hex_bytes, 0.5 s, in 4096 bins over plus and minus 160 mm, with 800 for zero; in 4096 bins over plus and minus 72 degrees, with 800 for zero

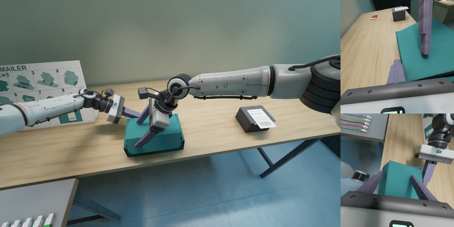R -120 426 310, -58 82 -2, -11 -6 99, 99. L -124 488 438, 81 58 10, 12 0 -99, 0. Base. Head 1 46. Camera 1315, 0 72 70, 100 0 0

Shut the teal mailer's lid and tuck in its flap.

7C87D785082280681B30C800800800800800800FF7800800800800800
